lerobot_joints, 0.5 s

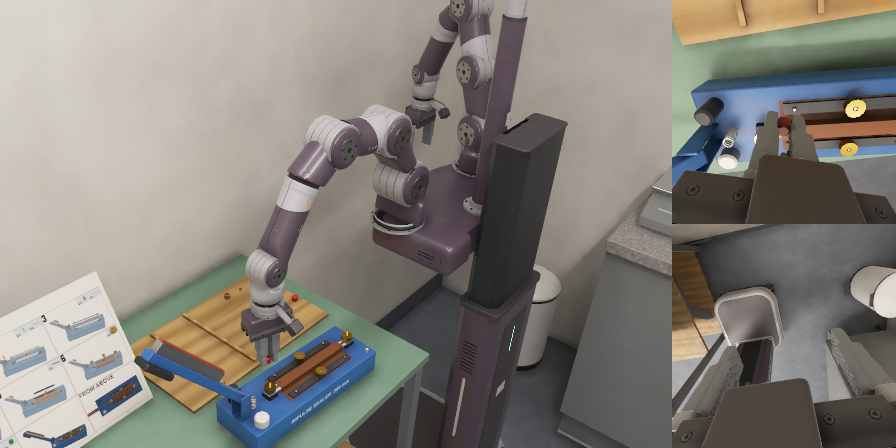R joints 20 18 -7 144 0 26 -21, 303 -278 253, 0 0 -100, 0 -100 0, 94. L joints 86 29 41 79 0 32 -105, 90 596 126, 0 -1 -100, -33 -95 1, 14. Torso joints 779. Base. Camera -689 1410 1127, 52 -68 -51, -78 -63 5
{"right_j1.pos": 20.5, "right_j2.pos": 17.5, "right_j3.pos": -7.5, "right_j4.pos": 143.8, "right_j5.pos": 0.2, "right_j6.pos": 26.3, "right_j7.pos": -20.6, "right_grip.pos": 100, "left_j1.pos": 86.0, "left_j2.pos": 29.0, "left_j3.pos": 40.9, "left_j4.pos": 78.5, "left_j5.pos": 0.3, "left_j6.pos": 31.8, "left_j7.pos": -105.3, "left_grip.pos": 15, "t1.pos": 778.5, "forward.pos": 0.0, "left.pos": 0.0, "turn_left.pos": 0.0}

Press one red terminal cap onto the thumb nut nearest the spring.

{"right_j1.pos": 20.4, "right_j2.pos": 17.5, "right_j3.pos": -7.5, "right_j4.pos": 143.8, "right_j5.pos": 0.0, "right_j6.pos": 26.2, "right_j7.pos": -20.5, "right_grip.pos": 100, "left_j1.pos": 90.9, "left_j2.pos": 33.4, "left_j3.pos": 36.7, "left_j4.pos": 72.7, "left_j5.pos": -0.1, "left_j6.pos": 37.6, "left_j7.pos": -109.8, "left_grip.pos": 0, "t1.pos": 778.5, "forward.pos": 0.0, "left.pos": 0.0, "turn_left.pos": 0.0}
